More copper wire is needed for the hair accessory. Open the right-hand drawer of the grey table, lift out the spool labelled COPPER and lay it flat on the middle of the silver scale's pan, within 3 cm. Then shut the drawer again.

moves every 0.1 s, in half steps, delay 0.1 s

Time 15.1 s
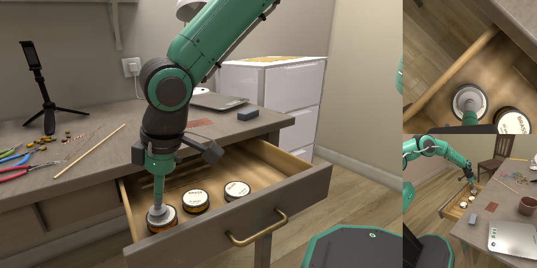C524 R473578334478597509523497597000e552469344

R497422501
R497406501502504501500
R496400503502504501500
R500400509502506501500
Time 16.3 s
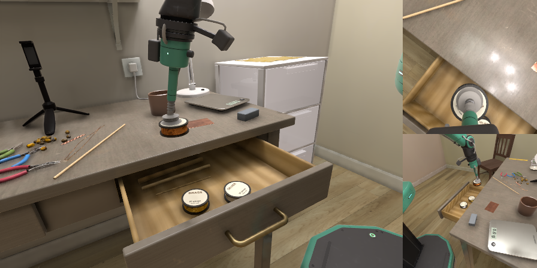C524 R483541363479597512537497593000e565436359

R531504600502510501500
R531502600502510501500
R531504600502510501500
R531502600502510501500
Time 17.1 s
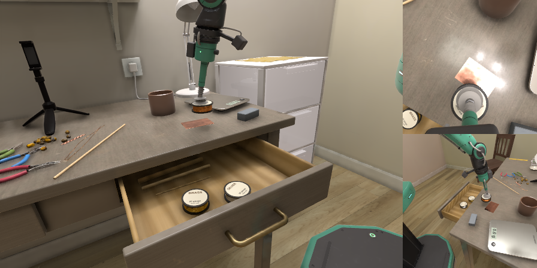C524 R497543406481597514549497587000e572431378

R530504602502506501500
R531504600501506503500
R532504601
R532502601504502502500
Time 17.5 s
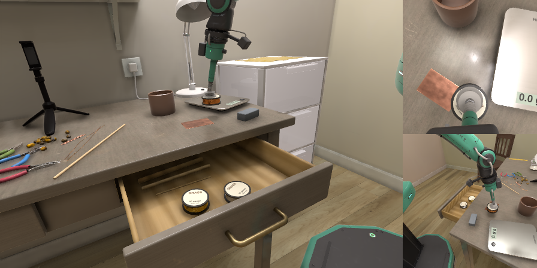C524 R504543427481597514552497585000e575432388

R530504602
R528504601
R523508601
R512512598
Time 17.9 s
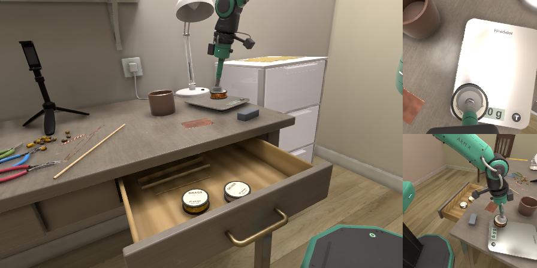C524 R511544449481597515552497585000e577437399

R494518583
R480520566
R477516544
R481512526
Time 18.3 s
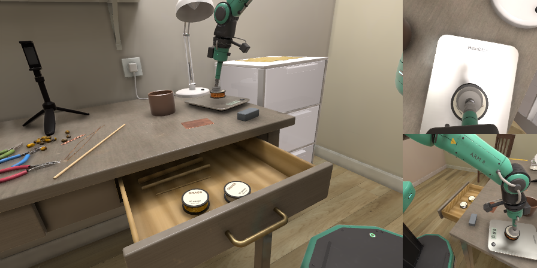C524 R509548463482597515552496585000e574447407

R485510517
R487508514
R490504511
R496502505501500503500
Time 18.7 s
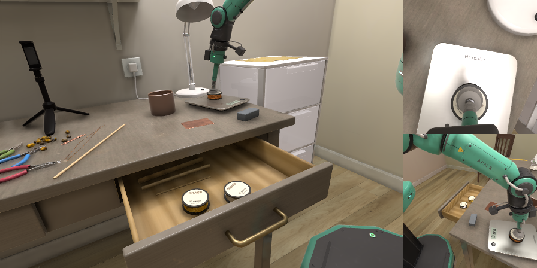C524 R506549465482597516552496585000e573450408

hold
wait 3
R498500504
R499500506
hold
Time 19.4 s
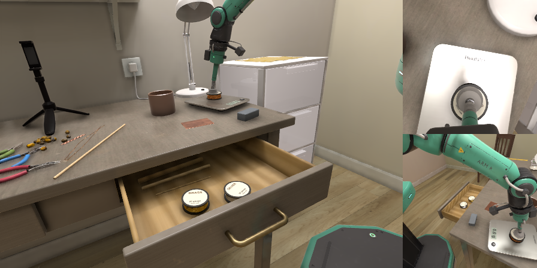C524 R506549465481597516552496585000e573450408

hold
hold
R499504502
R499506502
R498508504
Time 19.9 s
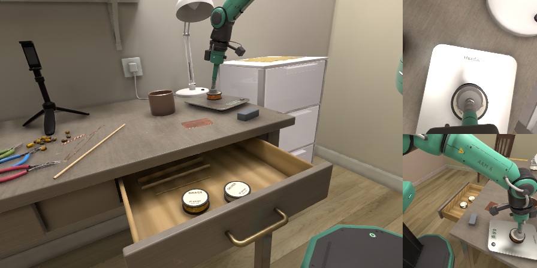C524 R506550466481597516552496585000e573450408

R498508504
R498508504
R498508504
R499500502
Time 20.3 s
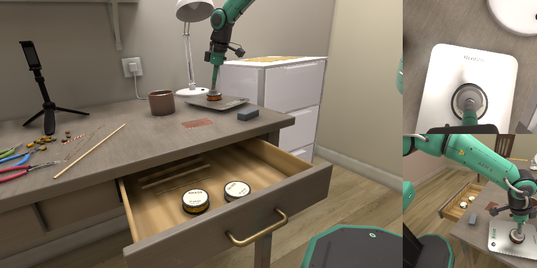C524 R506550466482597516552496585000e573451409

hold
R498500504
hold
hold
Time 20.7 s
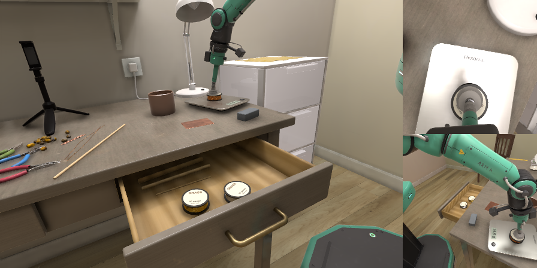C524 R506550466481597516552496585000e573451409

hold
R498502504500500500530
hold
hold
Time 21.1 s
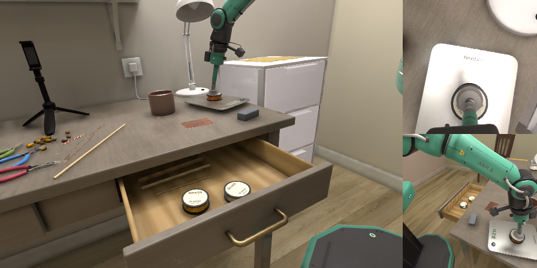C524 R506550466482597515552496585040e573451409

hold
R505496498
R510484493
R516476485
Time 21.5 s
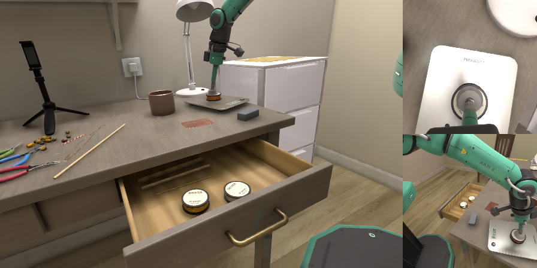C524 R506549466482597516552496585040e574449408

R524472472
R528476454502500501500
R531488428502500501500
R532496411504500502500
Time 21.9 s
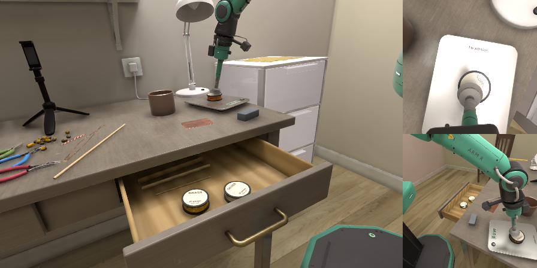C524 R511545456481597517552496585040e578438401

R532500402506500501500
R532504398506502501500
R532506398506502501500
R532504398505500503500
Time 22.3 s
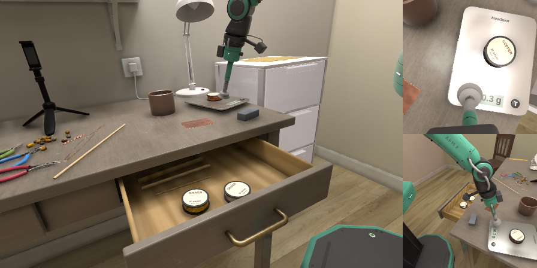C524 R518546434480595522553492584040e582427389

R532504398507500503500
R532504398508502502500
R530504397508502502500
R532504398510502502500
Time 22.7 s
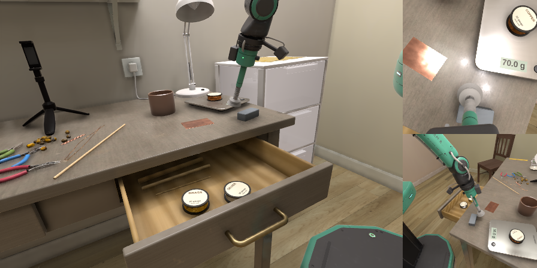C524 R524547411478593529554487583040e586422376

R534506399510504502500
R534506399510504502500
R531506400509502504500
R531504400509502504500
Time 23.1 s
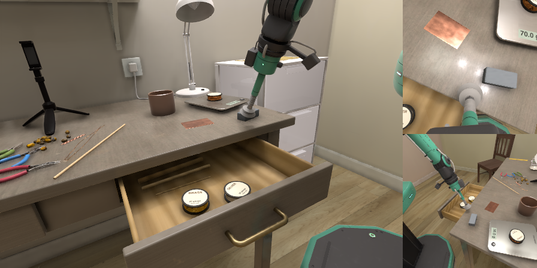C524 R530548389476590537555481581040e591422363

R531504400510502502500
R530506402510502502500
R529506401507502503500
R529506399507502503500
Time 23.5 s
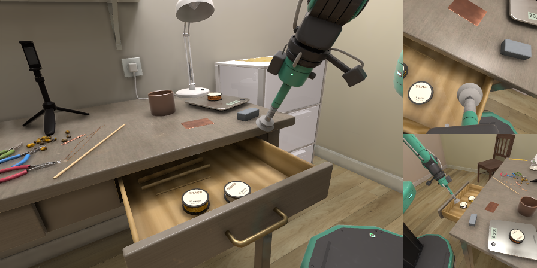C524 R536550366474586544557477579040e593423351

R529506399508502502500
R531508400506502501500
R529510401504500500500
R528516407504500502500
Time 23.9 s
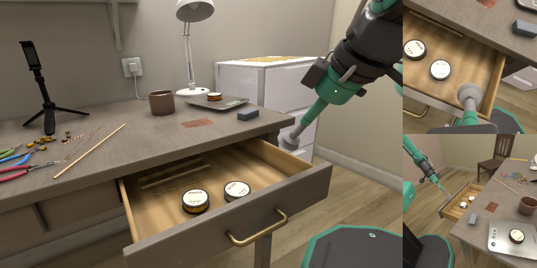C524 R542551344474583549558473577040e594428337

R522532424502500501500
R517552444500500500500
R511572467500500500500
R505584485e469562453
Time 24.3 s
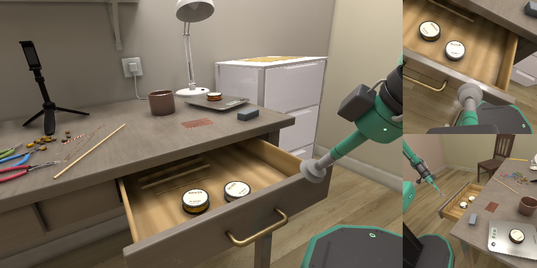C524 R546562331473582551559472576040e591437324

R502584496e468562461
R498574504498500499500
R493550515
R490528522
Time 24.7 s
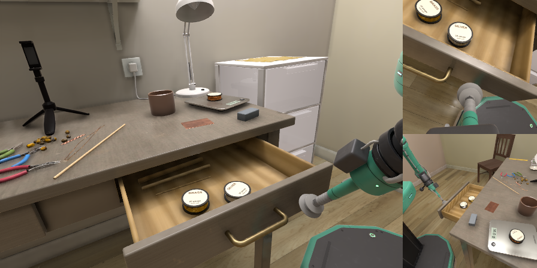C524 R545578331474582552559471576040e585449318

R492512523
R492504516
R496498509
hold
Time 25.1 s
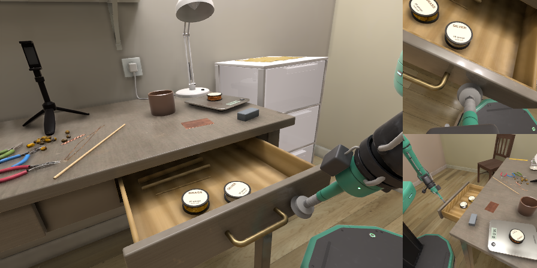C524 R544579334474582551559472576040e583450320

hold
R501500503
hold
hold
R502498501
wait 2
R494498513
R488498525
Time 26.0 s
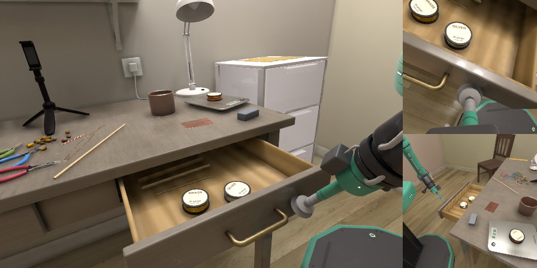C524 R544579334473582551558472576040e583449320

R480498544
R469498561
R459498574
R455496583
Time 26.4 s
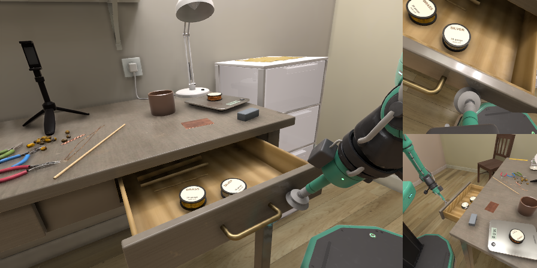C524 R540580343473582551558472576040e579449327

R453496586
R453496586
R454498584500500500500
R451498585
